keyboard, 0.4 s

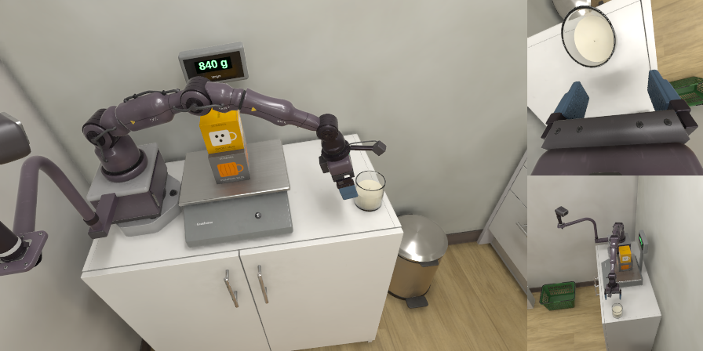R 138 631 619, 28 96 -2, -5 0 -100, 94. Camera 758, -9 68 72, 99 13 0

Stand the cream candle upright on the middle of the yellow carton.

> d34 f5 w12 q3 l11
